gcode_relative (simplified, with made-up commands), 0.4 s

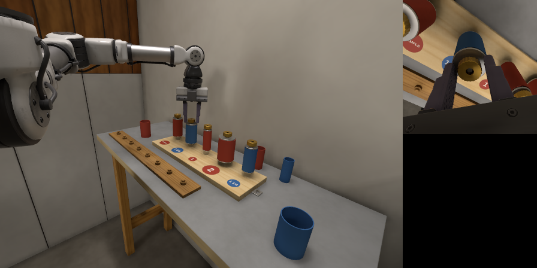R 751 -35 129, 0 0 -100, 40 -92 0, 35. Base. Camera 137 -335 327, 86 36 -35, 40 -92 4

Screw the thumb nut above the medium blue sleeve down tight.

G91 G1 X0.2 Y0.2 Z-0.6 A0.0 B0.0 C44.9 S35.0
